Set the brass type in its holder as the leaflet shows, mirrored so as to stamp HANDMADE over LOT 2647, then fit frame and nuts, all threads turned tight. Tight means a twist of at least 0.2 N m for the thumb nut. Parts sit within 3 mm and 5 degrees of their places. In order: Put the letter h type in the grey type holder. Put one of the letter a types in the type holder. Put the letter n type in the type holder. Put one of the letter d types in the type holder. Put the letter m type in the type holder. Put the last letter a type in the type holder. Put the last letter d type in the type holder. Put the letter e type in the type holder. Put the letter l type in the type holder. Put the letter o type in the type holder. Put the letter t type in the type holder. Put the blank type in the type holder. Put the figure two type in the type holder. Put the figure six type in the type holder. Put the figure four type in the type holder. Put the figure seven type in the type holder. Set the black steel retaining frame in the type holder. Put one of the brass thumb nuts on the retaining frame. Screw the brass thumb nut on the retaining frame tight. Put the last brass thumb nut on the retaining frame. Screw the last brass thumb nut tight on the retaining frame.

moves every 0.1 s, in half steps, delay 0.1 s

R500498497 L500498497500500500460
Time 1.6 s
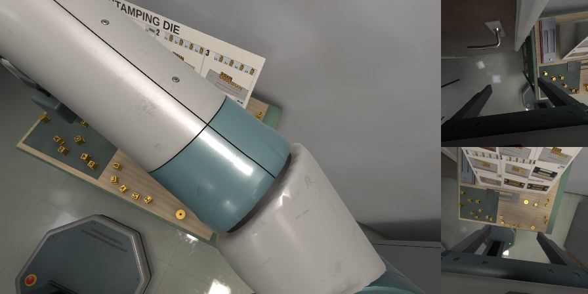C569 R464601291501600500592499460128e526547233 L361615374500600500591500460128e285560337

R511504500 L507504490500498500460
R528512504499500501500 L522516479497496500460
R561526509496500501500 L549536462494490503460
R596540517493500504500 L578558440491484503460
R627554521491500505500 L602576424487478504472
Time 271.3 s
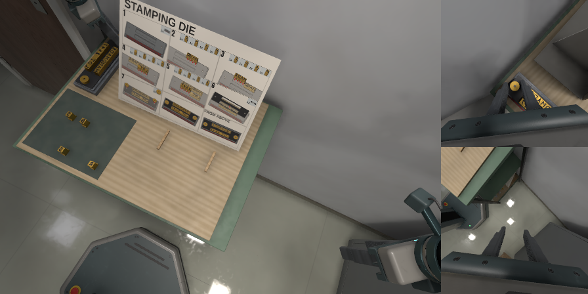C569 R585631241500600500598500518050e588574156 L430667404525595516553500415032e356585332

L497498500500396500500
L499498499500390500500
L499498499500386500500e548474507
L499496499500380500500
L497498500501378499500
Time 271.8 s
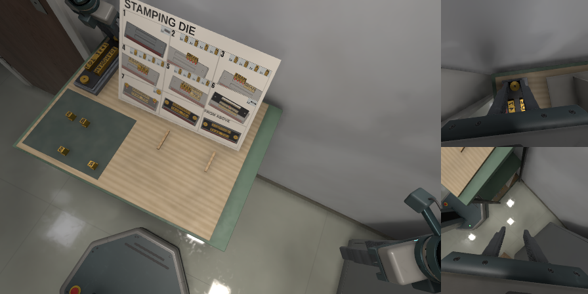C569 R585631241500600500598500518050e588574156 L430667404508596528597500474032e362579333

L496498499501406499500
L496496499503448500468
L496496499501512501500
L499498499500566500500e469502495
L500498497500602500500
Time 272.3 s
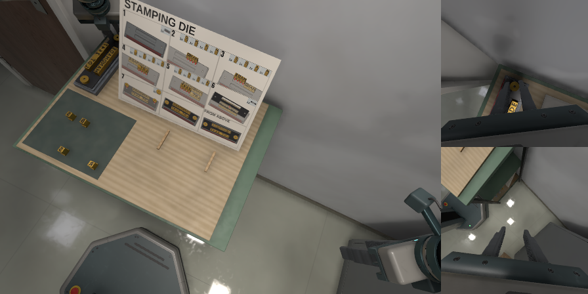C569 R586631241500600500598500518050e588574156 L430667404498595530600500505024e367578333

L500498497500614500500
L500498497501614501500
L499498499501612501500
L499498499500610500500e490530496
L499498499503608500500
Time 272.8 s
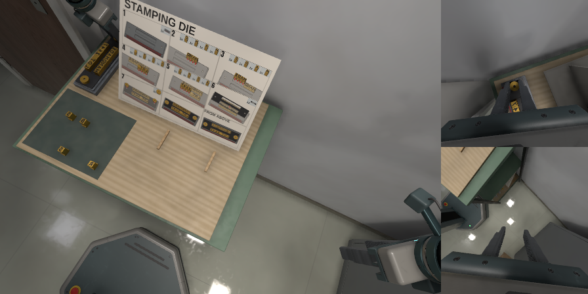C569 R585631241500600500598500518050e588574156 L431667404519596522576500436023e358581332

L499498499503582500500
L499498499503548500510
L497498500503496500509
L497498500501450499500e497484500
L497498500500416500500
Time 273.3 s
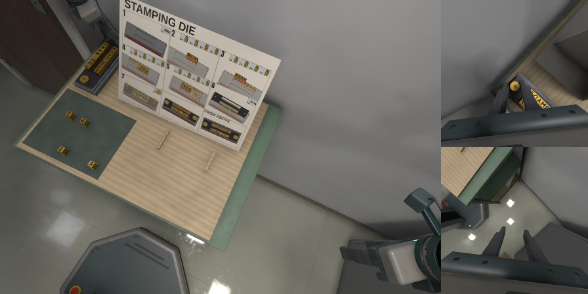C569 R585631241500600500598500518050e588575156 L431667404526596514548500412032e357585332

L496498499500398500500
L499496499500392500500
L499498499500388500500e546474507
L496498499500382500500
L496498499501376499500
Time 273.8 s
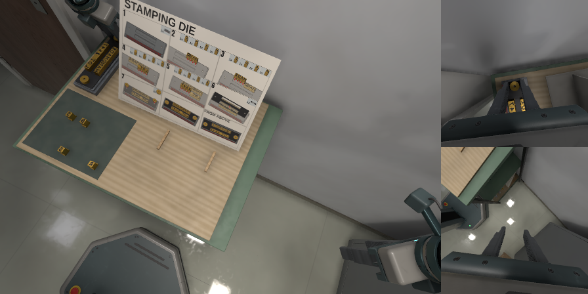C569 R585631241500600500598500518050e588574156 L430667404509596528596500470032e361579333

L496498499501398499500
L496498499503436500468
L499496499500498500500
L499498499500558500500e474504498
L499498499500596500500
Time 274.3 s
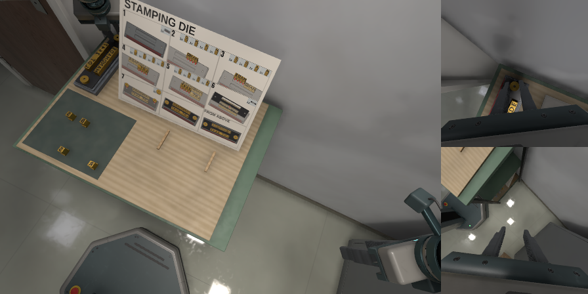C569 R586631241500600500598500518050e588574156 L430667404500596529600500502025e366578333

L499498499500612500500
L499498499500616500500
L499498499501614499500e469524495
L499498499503612500500
L499498499503608500500
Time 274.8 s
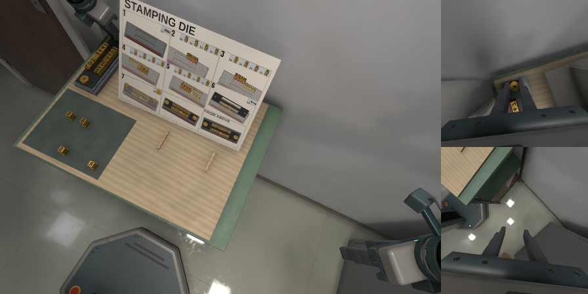C569 R585631241500600500598500518050e588575156 L431667404520596521573499432025e357582332

L499498499503588500500
L499498499503556500510
L497498500503506500507
L497498500503456500500
L497498500500420500500
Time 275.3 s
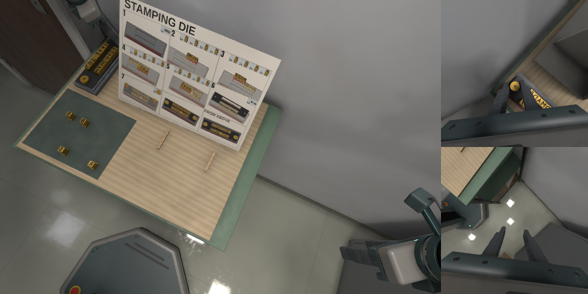C569 R585631241500600500598500518050e588575156 L431667404526595514546500411032e358585332

L499496499500402500500
L499496499500392500500
L499498499500388500500
L496498499501382499500e553480508
L496498499501376499500
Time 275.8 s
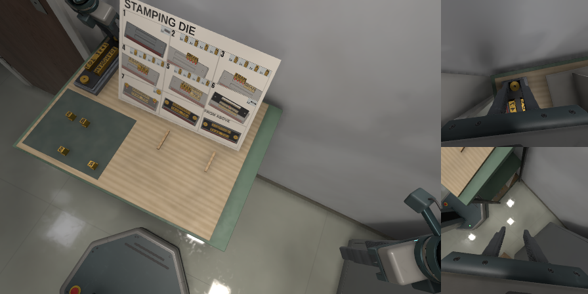C569 R585631241500600500598500518050e588575156 L430667404509596528595500468032e360580332

L496498499501394499500
L497498497500430500500
L499498499500486500468
L497498500500546500500
L497498500500590500500e452508496
